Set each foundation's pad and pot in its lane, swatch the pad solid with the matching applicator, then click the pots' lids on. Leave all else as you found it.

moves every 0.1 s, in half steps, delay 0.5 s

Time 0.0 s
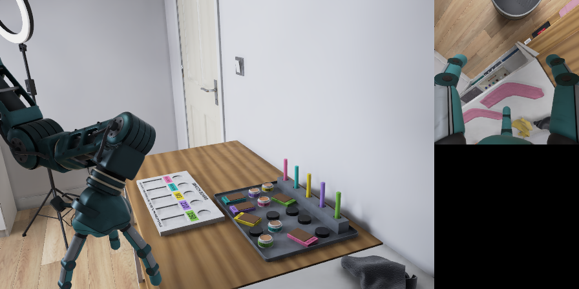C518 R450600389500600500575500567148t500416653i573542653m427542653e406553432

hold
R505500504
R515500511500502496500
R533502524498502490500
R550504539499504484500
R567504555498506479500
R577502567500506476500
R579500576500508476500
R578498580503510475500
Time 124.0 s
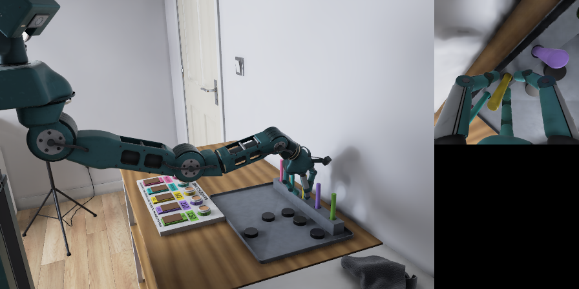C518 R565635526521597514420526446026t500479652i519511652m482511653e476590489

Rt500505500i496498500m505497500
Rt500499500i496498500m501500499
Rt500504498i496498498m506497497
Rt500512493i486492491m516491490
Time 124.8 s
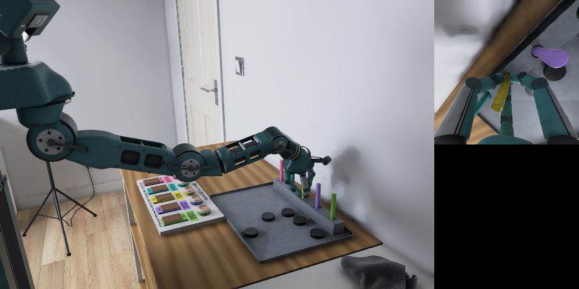C518 R565635526521597514420526446011t500486653i512507653m488507653e476590489

R490428502503492497500
R467428509502484496500
R434452518501472498500
R409480526503464499500t500516491i480489487m522487485
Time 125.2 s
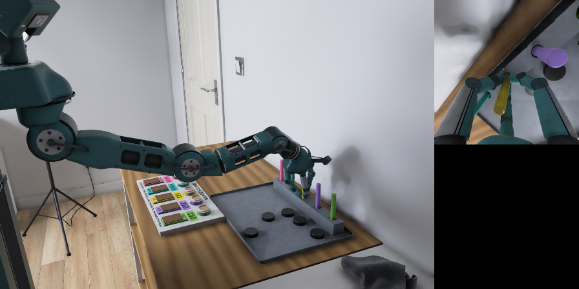C518 R565633526521597514420526446008t500488652i511506652m490506652e476590489

R402492530503462499500t500518490i478487485m524486483
R401498529502462501500t500520488i476486482m526485480
R401502529502460501500
R402504530502460501500
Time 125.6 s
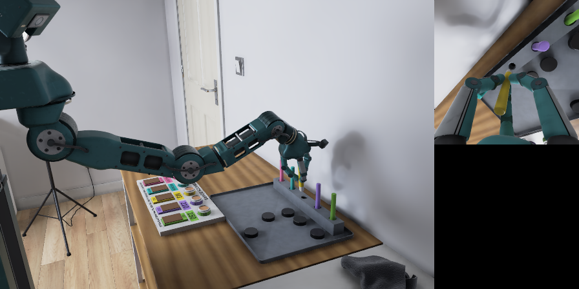C518 R560621527522596517425528440008t500488652i511506652m490506652e475591488

R402504532503460499500m526485481
R400502531502462501500
R400504531504462502500
R402504530504460502500
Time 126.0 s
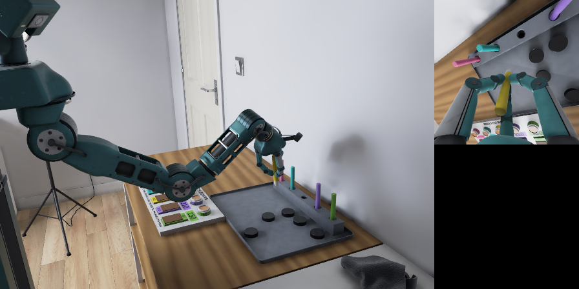C518 R540619533518595524445530422007t500488652i511506652m490506652e468604488

R402504530504460502500
R402502532504462502500
R402502532504462502500
R402504532504460502500
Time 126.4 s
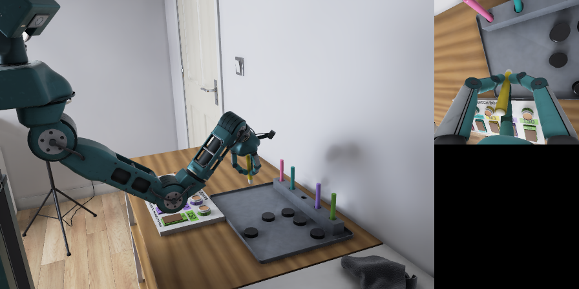C518 R516619540511595531471532410007t500488651i511506652m490506652e460615489

R402506530503460503500
R408510528501464503500
R418512526502466501500
R433518522504472502500t500517491i478487485m523486484
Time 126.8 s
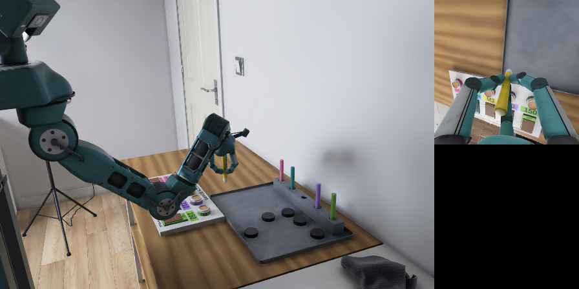C518 R498620546503594534494534406007t500488651i511506652m490506652e455619490

R453520516503480503500t500513493i483490489m519489488
R474520508501490503500
R489514504t500514493
hold
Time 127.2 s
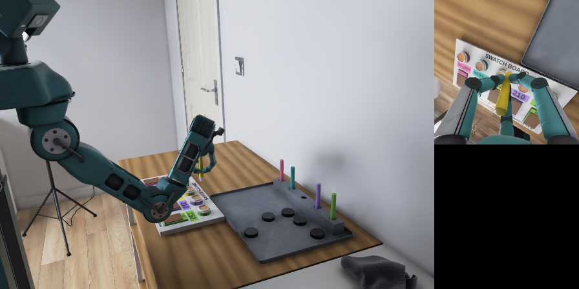C518 R478621552493593535519536409007t500488651i511506652m490506652e449623493

R500502500
hold
hold
hold
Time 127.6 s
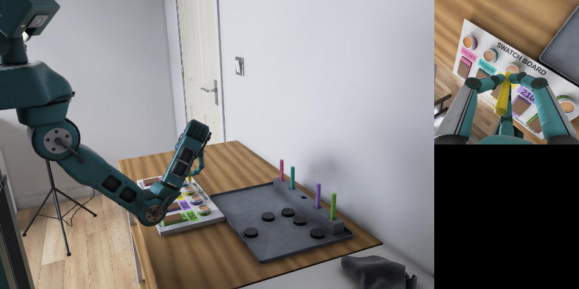C518 R469626555488593535530537412008t500488652i511507652m490506652e443626494

R500504496
R501510494
R501516494
R500518496
R499516497
R501510498
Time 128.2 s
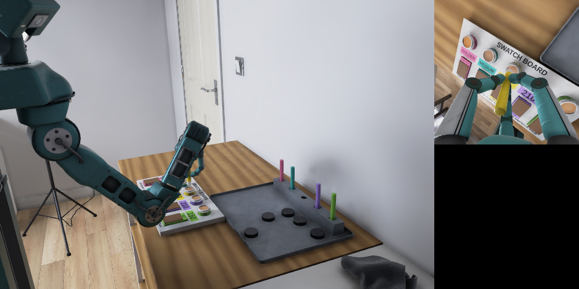C518 R469626555488593535530537412008t500488652i511506652m490506652e443627493

hold
R500502500t500516491i480488486m521487485
R496490500t500518490i478487484m524485483
R490478498t500520488i476486482m526484480
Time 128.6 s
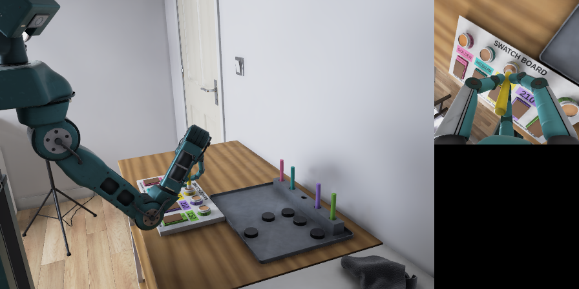C518 R469629553488593535530537412008t500488652i511506652m490506652e442628492

R467480489t500517490i478487485m523486483
R443496480t500514493i483490489m518488488
R434514476m518488488
R440522477m519488488
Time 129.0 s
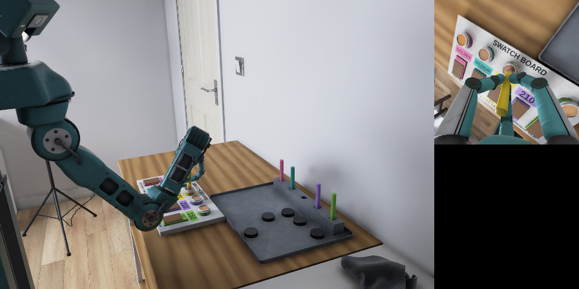C518 R469629553488593535530537412008t500488652i511506652m490506652e442628492

R458522485m519488488
R476520491
R477512492
R470504488
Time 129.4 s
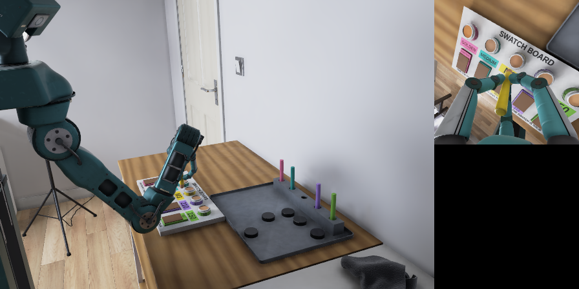C518 R461627550488593535530537412008t500488652i511507652m490506652e439630491

R458502485t500516491i480488486m521487484
R453502483t500518490i478487485m524485482
R458502485t500520489i476486483m526484479
R470502488m526484479
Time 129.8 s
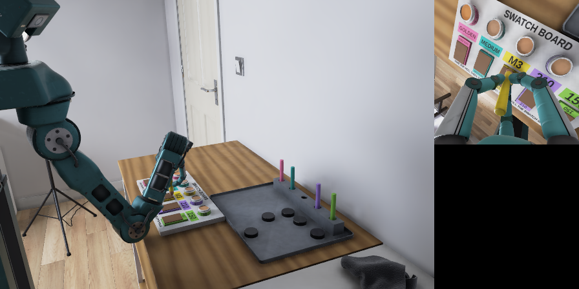C518 R453631547488593536530537412008t500488652i511507652m490506653e431635487

R496502498m526484479
R523502508m526484479
R541500517
R549502518
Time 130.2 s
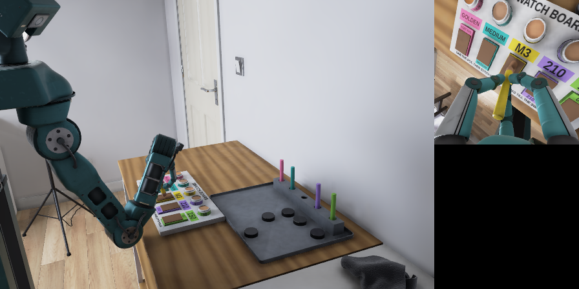C518 R443631544488593536530537412007t500488652i511506651m490506653e425638484

R547502517i475486482m525484481
R534502513
R507502503501500498500
R481502493
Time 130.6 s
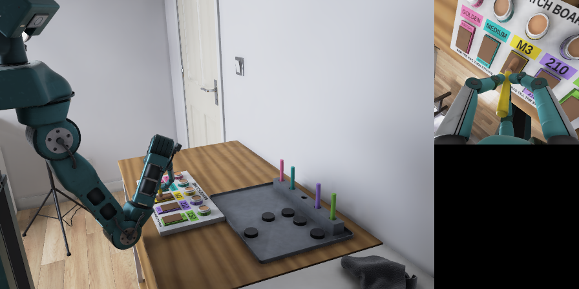C518 R446631544488593535530537412007t500488652i511507652m491505652e427637485

R462502487
R455502483
R458502485
R466500487
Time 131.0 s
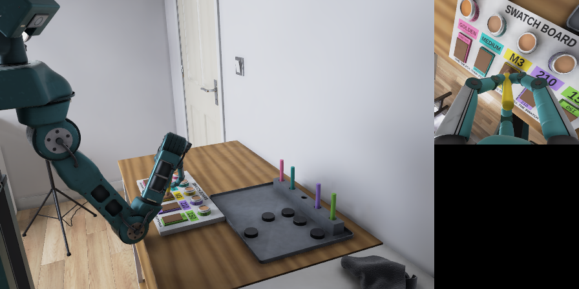C518 R452631547487593535530538412007t500489652i512507652m491505652e430636487

R479492493
R490484498t500517491i478487485m523486483
R498474499t500513493i482490489m519488487
R498470499m519488487
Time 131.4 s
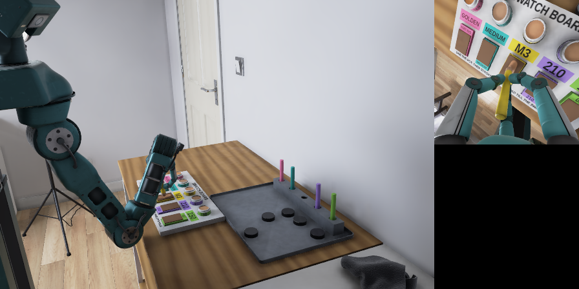C518 R444632544488593536530538412007t500489652i511506651m490506653e425638484

R498474499m519488487
R498486499m519488487
R500494500
hold
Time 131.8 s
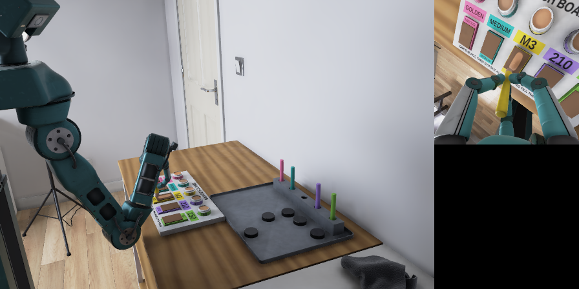C518 R441629543488593535530537412008t500488652i511507652m490506653e426638485

hold
hold
R509488500500504500500
R521476497500510500500
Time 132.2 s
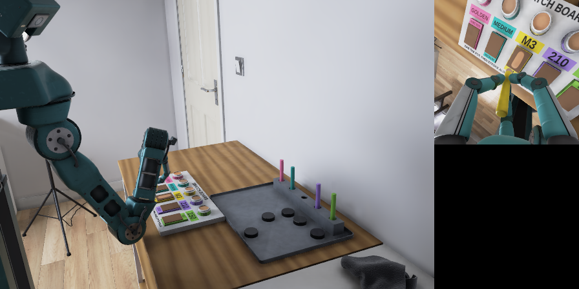C518 R440625542488593535530537412008t500488652i511507652m490506653e428636487

R554472492498518499500
R585478489496526498500
R604486484496532498500
R610492482498534499500t500514492i481489487m520488486
R611496483498534499500m520488486
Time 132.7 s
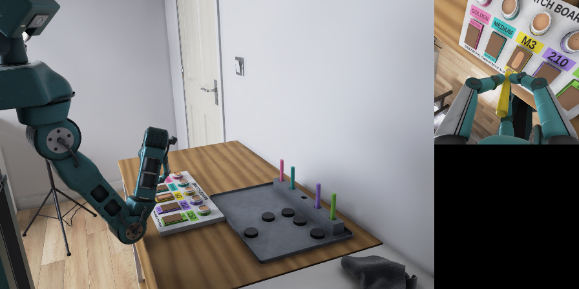C518 R441624542488593535529537412008t500488652i511507652m490506653e429636488

R612498486496534498500t500516491i478487485m522486484
R612500486496536500500t500518489i476486482m524485481
R612500486496536498500t500519489i475485482m526484480
R613500484496536498500m525485481
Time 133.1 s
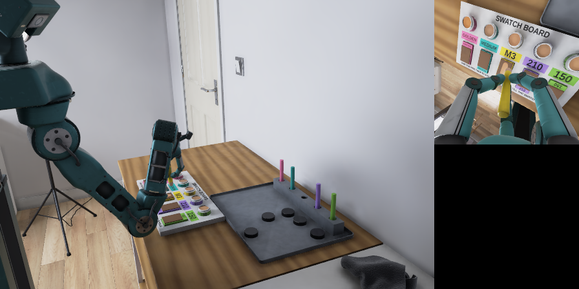C518 R457619540495593535514536408008t500488652i512507652m490506653e438631489

R613500484496534498500m525485481
R615500485498534499500
R615500485498536499500
R612500486496536498500
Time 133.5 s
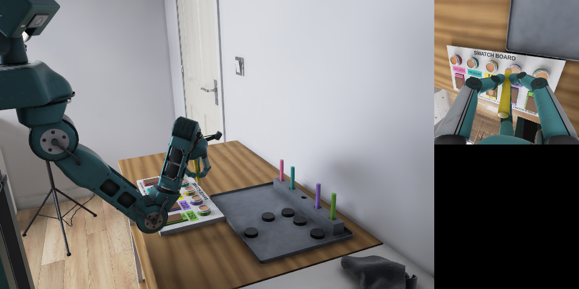C518 R484619536504594533487533407007t500489652i511507652m491505652e448626486

R612500486496534498500
R614500487498534499500
R614500487498536499500
R614500487497536501500
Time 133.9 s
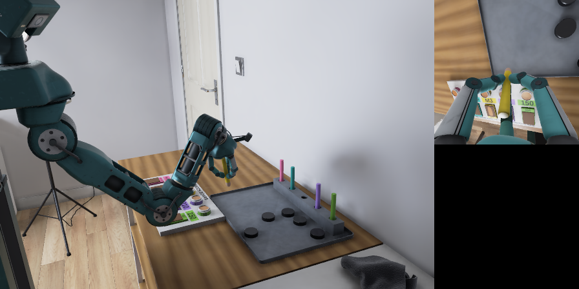C518 R508619533511595529464531412007t500489652i511507652m491505652e457619486

R611502488497534501500
R603508488498532499500
R591514489498528499500
R568520492499522497500
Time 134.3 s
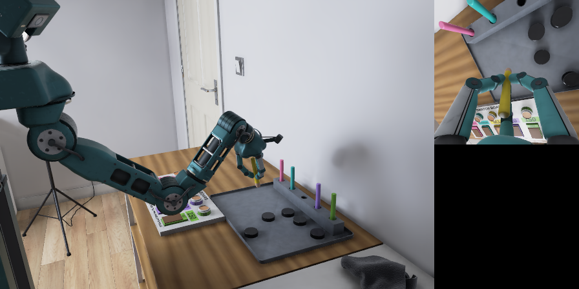C518 R529619530516596524445529422007t500489652i511507652m491505652e463612486

R546520497499514497500
R522518499
R508508502
R502506501t500516491i478487484m523487484
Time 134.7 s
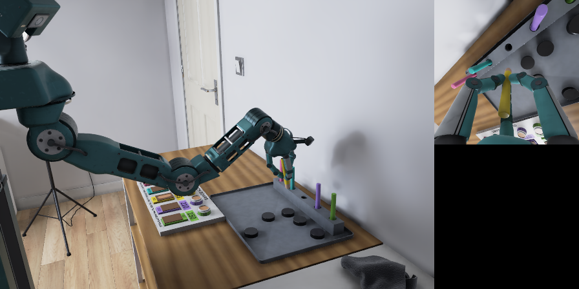C518 R555621526519597517425526439007t500489652i511507652m491505652e474594488

Rt500513493i482489488m518489487
hold
hold
R499504502t500511495i485491491m516491490
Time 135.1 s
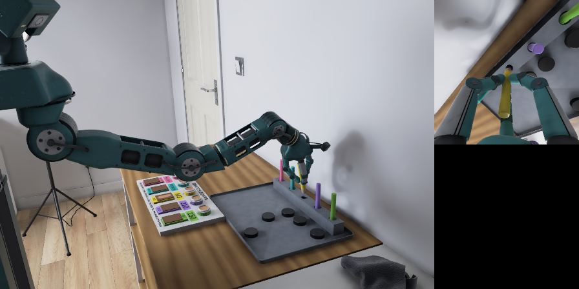C518 R563624525521597515420525445007t500489652i511507652m491505652e476589488

R499506502t500509496i487492492m513492492
R499510502t500508496i488493493m512493493
R499514502t500507497i489494494m511494494
R499518502t500506497i490494495m510494495
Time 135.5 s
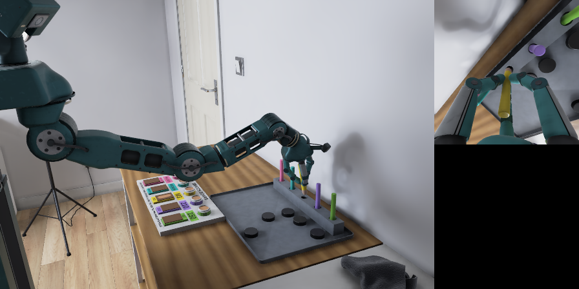C518 R563625525521597515421526445008t500488652i512507652m490506652e476589488

R500520500500502500500i491494495m509495495
R504518502
R507514503t500506497i491495495
R511510505t500505497
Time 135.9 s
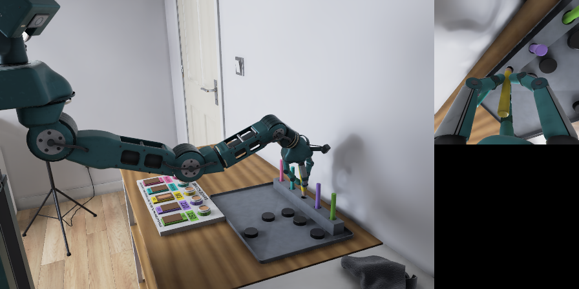C518 R563626526521597515421526445008t500488652i512507652m490506652e476590488

R511512505i492495495m508495495
R507516503
R504518502
R502518501
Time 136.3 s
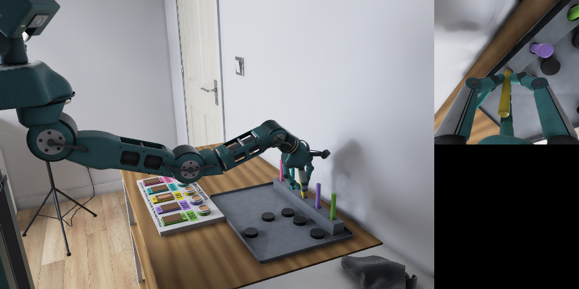C518 R564630526521597515420526446009t500488652i512507652m490506653e475591488

R502516501
R502510501
R500508500
Ri493495497m507496497
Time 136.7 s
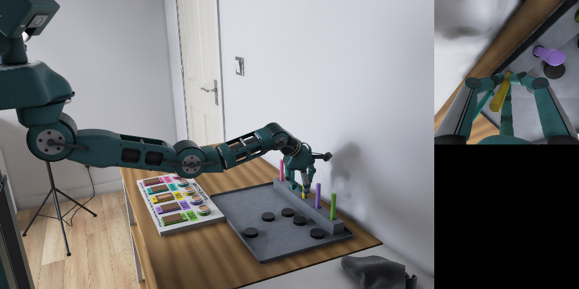C518 R565634527521597514420526446009t500487652i512507651m490506652e476588489

Rt500506497i492495496m508495496
R502502501t500507497i491494496m509495496
Rt500508497i490493495m510494495
Rt500509496i490493494
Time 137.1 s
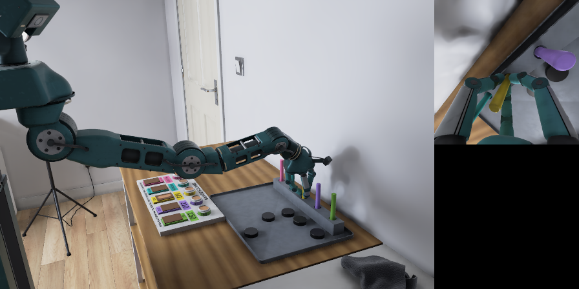C518 R565636527521597515420526446009t500487652i512507651m490506652e476588489

Rt500506497i492495496m508495496
R502502501500498500500t500502499i497498499m503498499
Rt500499500i501500500m499500500
Rt500498500i501501500m499501500
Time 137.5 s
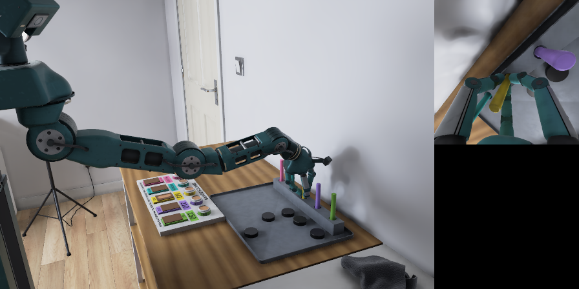C518 R565636527521597515420526446009t500487653i512507652m490506652e476588489

R501500498t500498500i502501500m498501500
R500488500t500497500i502501500m498501500
R500468500t500494500i505503500m494504500
R500436500501502498500t500490500i509505501m490506500
R498414504501500498500i507504501
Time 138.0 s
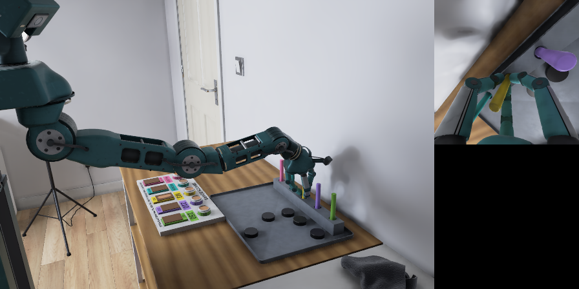C518 R565636527521597515421526445011t500486653i513508652m489506653e476588489

R491408520501494498500
R484416539501488498500m498501500
R477444560501486498500
R472470571501486498500
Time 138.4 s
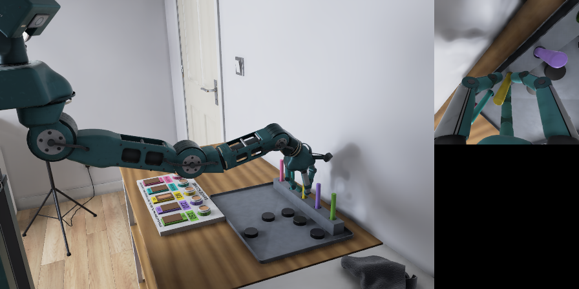C518 R566629527522597515420526445024t500479653i518510652m483510653e477587489

R475498559503490499500
R484512539503494499500
R493516519
R499512506500498500500
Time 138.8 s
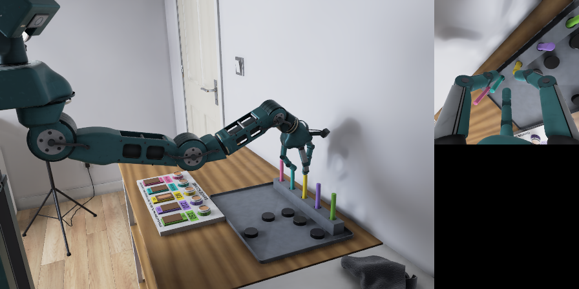C518 R563612534522596517425528440034t500474653i522513653m478513653e477582493

R500506500
hold
hold
R500508500
